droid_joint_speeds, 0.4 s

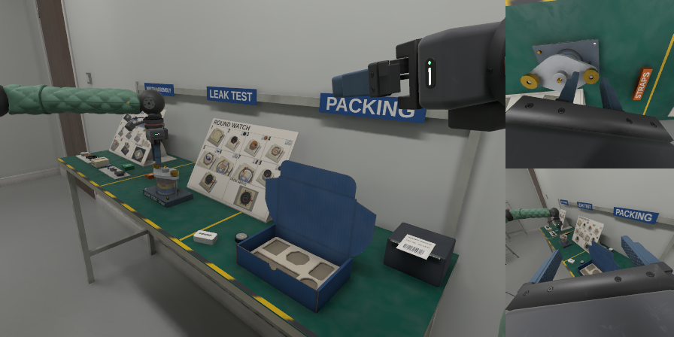R joints 28 35 34 125 -79 89 -22, 581 -452 437, 58 81 -11, 81 -56 15, 110. L joints 91 62 -92 104 -90 89 -157, 760 405 133, 0 1 -100, 31 95 1, 40. Torso joints 601. Base. Camera 255 -556 438, 69 65 -31, 69 -73 1

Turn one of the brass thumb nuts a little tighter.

[0.01, 0.00, 0.00, 0.00, 0.00, 0.00, 0.00, 0.00, 0.06, -0.04, -0.02, 0.03, 0.04, 0.01, 1.91, 0.64, -0.003, 0.000, 0.000, 0.000]
